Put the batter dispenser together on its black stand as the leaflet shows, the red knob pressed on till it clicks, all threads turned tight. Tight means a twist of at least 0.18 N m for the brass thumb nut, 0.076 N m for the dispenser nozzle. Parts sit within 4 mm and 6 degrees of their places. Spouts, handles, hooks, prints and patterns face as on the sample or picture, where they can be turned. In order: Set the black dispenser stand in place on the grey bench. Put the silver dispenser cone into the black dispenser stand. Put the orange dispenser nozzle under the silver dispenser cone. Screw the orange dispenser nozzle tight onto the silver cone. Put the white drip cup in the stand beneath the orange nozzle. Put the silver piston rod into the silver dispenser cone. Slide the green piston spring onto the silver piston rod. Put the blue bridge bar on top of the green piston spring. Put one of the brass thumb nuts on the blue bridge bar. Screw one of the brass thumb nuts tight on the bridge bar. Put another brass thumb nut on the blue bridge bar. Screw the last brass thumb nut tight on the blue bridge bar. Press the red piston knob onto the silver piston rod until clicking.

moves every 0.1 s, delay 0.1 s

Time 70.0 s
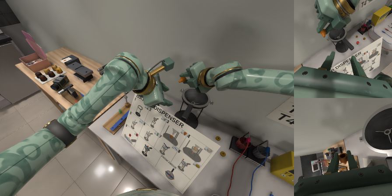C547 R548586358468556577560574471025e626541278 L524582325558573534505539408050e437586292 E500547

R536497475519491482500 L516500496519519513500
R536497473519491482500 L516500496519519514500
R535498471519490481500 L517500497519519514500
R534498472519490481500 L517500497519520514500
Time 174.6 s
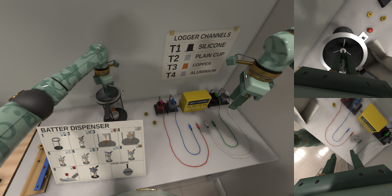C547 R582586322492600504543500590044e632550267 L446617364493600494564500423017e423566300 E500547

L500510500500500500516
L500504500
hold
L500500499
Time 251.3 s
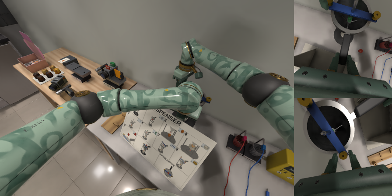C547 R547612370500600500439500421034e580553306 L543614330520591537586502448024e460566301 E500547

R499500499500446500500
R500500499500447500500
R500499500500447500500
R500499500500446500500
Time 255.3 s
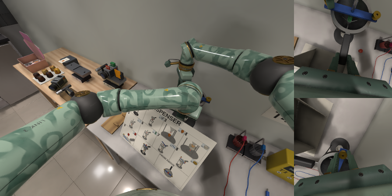C547 R547612370500600500517500598025e580545307 L543614330520591537586502448024e460566301 E500547

R500500500501554500500
R500500500501555500500
R500500500500555500500
R500500500500554500500
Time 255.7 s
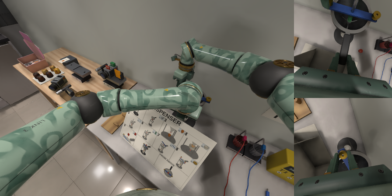C547 R547612370500600500584500554025e580547307 L543614330520591537586502448024e460566301 E500547

R500500500500553500500
R500499500501554500500
R500499500501555500500
R500500500500554500500
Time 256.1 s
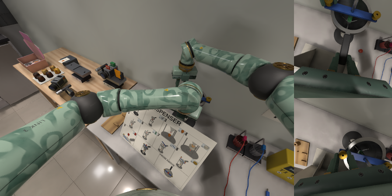C547 R547612370500600500597500477025e581548306 L543614330520591537586502448024e460566301 E500547

R500500500500554500500
R500499500500554500500
R500499500500554500500e499508499
R501499500500554500500
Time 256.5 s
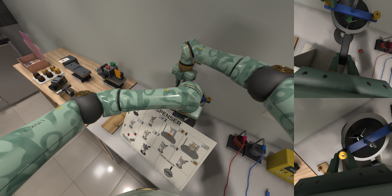C547 R547612370500600500550500413025e581551306 L543614330520591537586502448024e460566301 E500547

R500499500500554500500
R500499500500554500500
R500499500500554500500
R500499499500554499500
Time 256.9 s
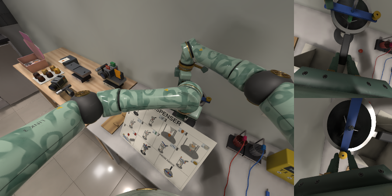C547 R547612370500600500471500404025e580553306 L543614330520591537586502448024e460566301 E500547

R500499499500554499500
R500499499500554500500
R500499499500553500500
R500500499500541500509
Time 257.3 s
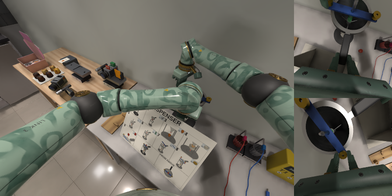C547 R547612370500600500411500455025e580555306 L543614330520591537586502448024e460566301 E500547

R500500499500521500500
hold
hold
hold
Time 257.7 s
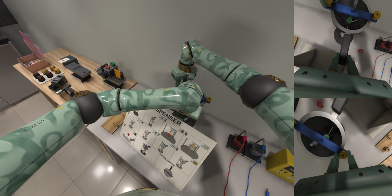C547 R547612370500600500404500472034e579556305 L543614330520591537586502448024e460566301 E500547

R500500500
R500500500500487500500
R499499500500466500500
R500499500500451500500
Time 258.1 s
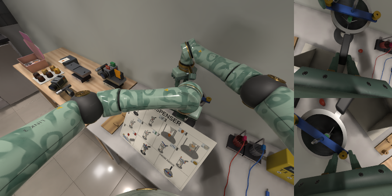C547 R547612370500600500413500450034e579555306 L543614330520591537586502448024e460566301 E500547

R500499499500447500500
R500499499500446500500
R499500499500445500500
R500500500500445500500
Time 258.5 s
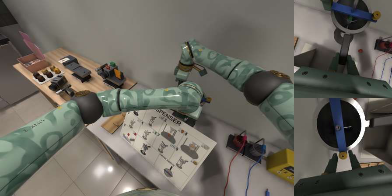C547 R547613370500600500476500403034e580553306 L543614330520591537586502448024e460566301 E500547

R500499500500446500500
R500499500500446500500e500498500
R500499500500446500500
R500500499500446500500
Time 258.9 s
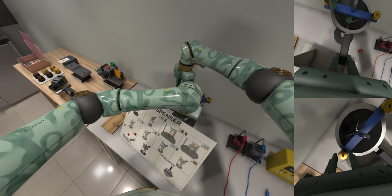C547 R547613370500600500554500416034e580551306 L543614330520591537586502448024e460567301 E500547

R500499500500445500500
R499499500500446500500
R499500499500446500500
R500499499500445500500
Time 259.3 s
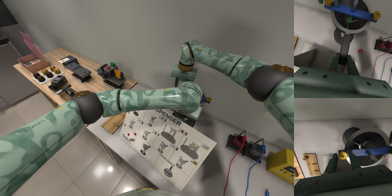C547 R546613370500600500598500481034e581549307 L543614330520591537586502448024e460567301 E500547

R500499500500446500500
R500500500500446500500
R500499500500446500500
R500499500500446500500
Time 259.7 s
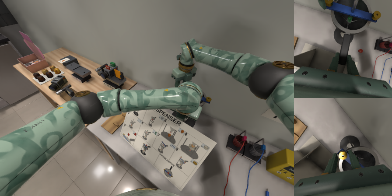C547 R547613370500600500581500558034e581547307 L543614330520591537586502448024e460567301 E500547

R500500499500445500500
R499500499500446500500
R500499500500446500500
R500499500500446500500
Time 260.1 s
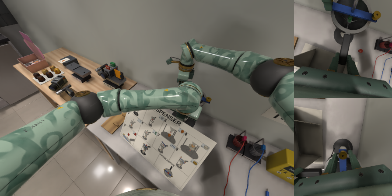C547 R547613370500600500512500599034e580545307 L543614330520591537586502448024e460567301 E500547

R500499500500446500500
R499500500500446500500
R499499500500446500500
R500499499500446499500
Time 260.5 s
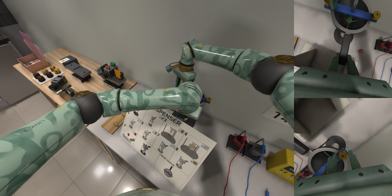C547 R547613370500600500437500578034e580543307 L543614330520591537586502448024e460567301 E500547

R500499499500446500500
R500500499500458500500
R500500500500480500500
hold
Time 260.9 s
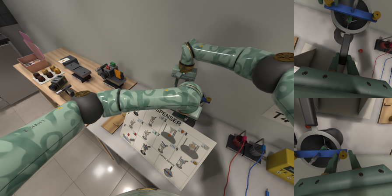C547 R547613370500600500404500530034e580542307 L543614330520591537586502448024e460567301 E500547

hold
hold
R500499499500500500487
hold
hold
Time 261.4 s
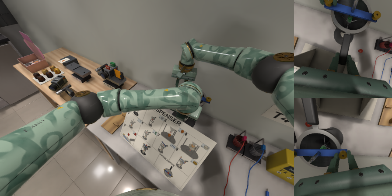C547 R547613370500600500404500529024e580542307 L543614330520591537586502448024e460567301 E500547

hold
R500499500500510500495e500503500
R500499500500526500500
R500499500500538500500
R499499499500541500500
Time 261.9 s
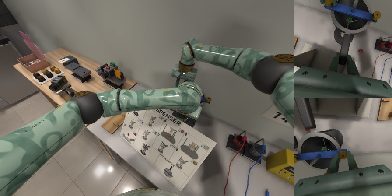C547 R547613370500600500415500553024e580543307 L543614330520591537586502448024e460567301 E500547

R499499499500542500500
R500499500500542500500
R500499500500542500500
R500499500500542500500
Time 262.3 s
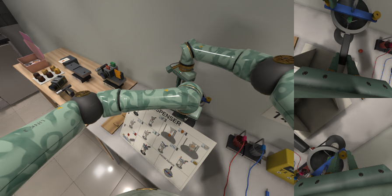C547 R547613370500600500463500593024e580544307 L543614330520591537586502448024e460567301 E500547

R500499500500542500500
R500499500500542500500
R500499499500542500500
R500499499500542500500e502506499
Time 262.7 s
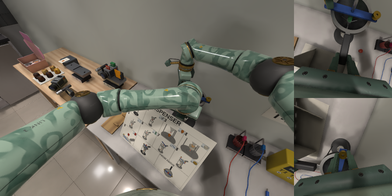C547 R547613370500600500525500597024e580545307 L543614330520591537586502448024e460567301 E500547

R500499500500542500500
R500499500500542500500
R500499500500542500500
R500500499500542500500
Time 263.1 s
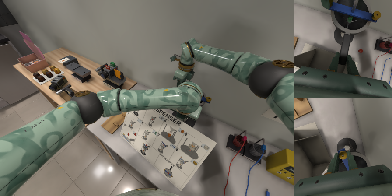C547 R547613370500600500577500563024e580547307 L543614330520591537586502448024e460566301 E500547

R500499499500542500500
R500499500500542500500
R500499500500542499500
R500499500500542499500
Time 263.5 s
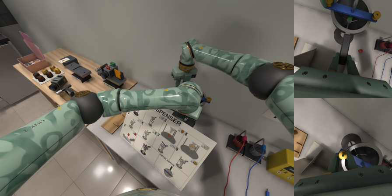C547 R547613370500600500600500505023e580548307 L543614330520591537586502448024e460566301 E500547

R500499499500489500500 L500499499500500500500
hold
hold
hold
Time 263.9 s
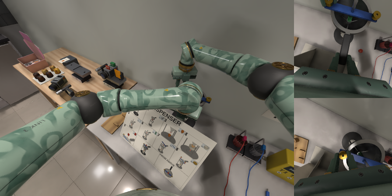C547 R547613370500600499600500507024e580548307 L543614330520591537586502448024e460566301 E500547

hold
R500499500500500500504
hold
R500499500500502500500
R500499499500509500500
R500499499500513500500
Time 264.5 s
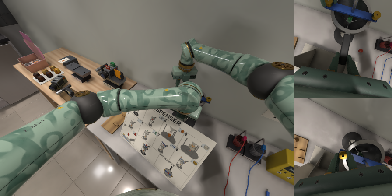C547 R547613370500600499600500502023e580548307 L543614330520591537585502448024e460566301 E500547

R500499499500510500500
hold
hold
hold
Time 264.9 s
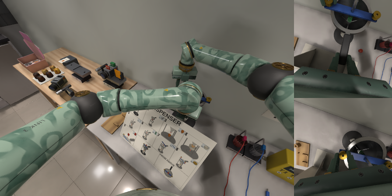C547 R547613370500600499600500494023e580548307 L543614330520591537585502448024e460566301 E500547

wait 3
R500499498
hold
hold
R500499499500508500500
R499499499500515500500
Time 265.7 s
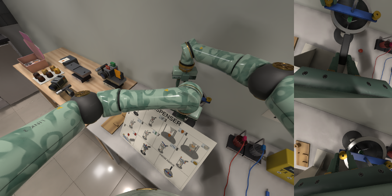C547 R547613370500600500600500492023e581548306 L543614330520591537585502448024e460566301 E500547

R499499499500512500500
L500500500
hold
hold
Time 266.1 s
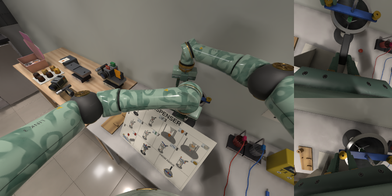C547 R547613370500600500598500480023e581548307 L543614330520591537585502448024e460566301 E500547

R500499499500501500516
hold
hold
hold
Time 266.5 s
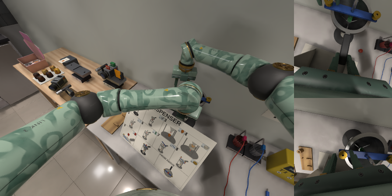C547 R547613370500600500598500480039e581548307 L543614330520591537585502448024e460566301 E500547

R500490500500501500500
R500471500500502500500
R502459496500503500500
R506458489500504500500
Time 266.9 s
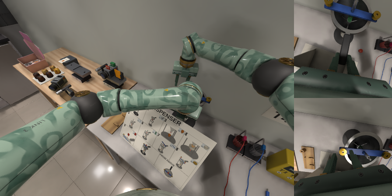C547 R547602370500600500597500477039e583542306 L543614330520591537585502448024e460566301 E500547

R514470479500505501507
R523486467499506501500
R530501457499506500500
R533509452499505500500
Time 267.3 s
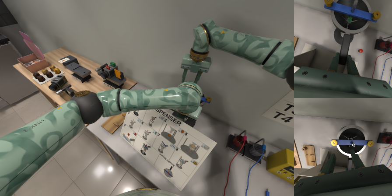C547 R556595357500600500595500469046e601538299 L543614330520591537585502448024e460566301 E500547

R534512450499505500500
R534513449499506500500
R533514450499506500500
R532517453499506500500
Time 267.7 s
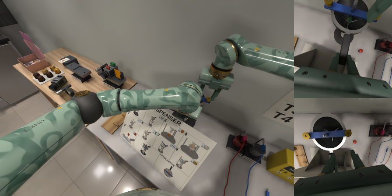C547 R571600336500600501592501461046e622542283 L542614330520591537585502448024e460566301 E500547

R528523459499506500500
R522532467499506500500
R515540477499505500500
R510547485500505500500
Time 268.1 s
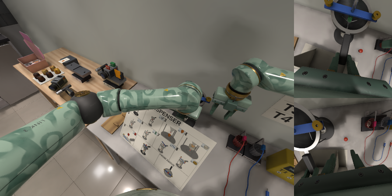C547 R581614322499600500588501453046e631547270 L542614330520591537586502448024e460566301 E500547

R506553491500506500500
R503557496500506500500
R501558499500505499500
R499560499500505499500
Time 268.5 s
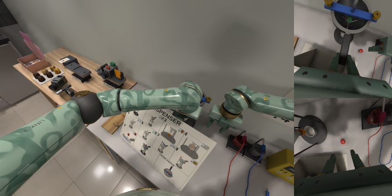C547 R583638319500600499584500446046e629557270 L542614330520591537586502448024e460566301 E500547

R499556500501505500500
R500548500501504500500
R500534500
R500515500
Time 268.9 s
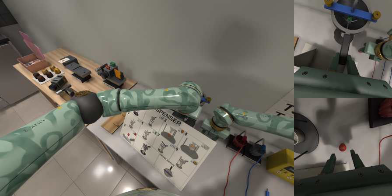C547 R582659319500600499581500441046e624567272 L542614330520591537586502448024e460566301 E500547

hold
hold
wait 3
R499500501
hold
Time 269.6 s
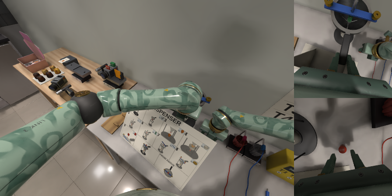C547 R583660319500600500581500441046e624568272 L543614330520591537586502448024e460566301 E500547

hold
hold
R501512501
R502523502500499500500
R501523500
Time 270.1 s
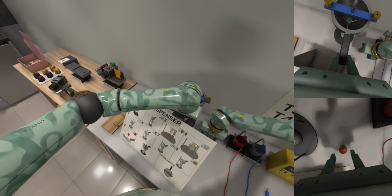C547 R583663320500600500581500442046e622571273 L543614330520591537586502448024e460566301 E500547

R500515500
R500508500
R500502500
hold
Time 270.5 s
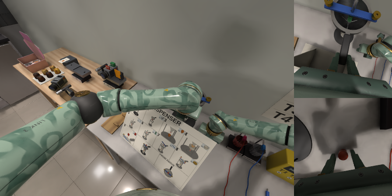C547 R583669320500600500582500442046e620573273 L543614330520591537586502448024e460566301 E500547

R500499499500500500474
hold
hold
hold
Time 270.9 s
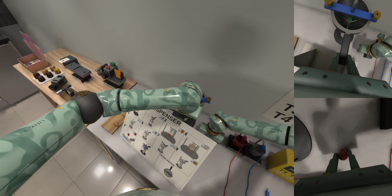C547 R583669320500600500582500442028e620573273 L543614330520591537586502448024e460566301 E500547

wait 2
R500481500500500500490
R500461500
R499449500
R499443500
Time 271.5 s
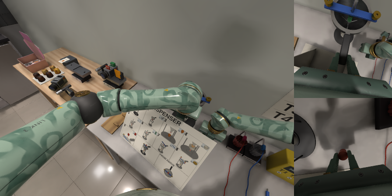C547 R583659320500600500582500442027e625566271 L543614330520591537585502448024e460566301 E500547

R499440500
R499441500
R498443503
R496444506
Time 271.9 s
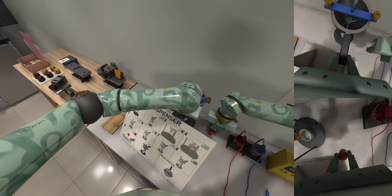C547 R583633320500600501582500442027e630555269 L543614330520591537586502448024e460566301 E500547

R494448511
R491452518e494481515
R485459529e486482526
R480466538e478488533
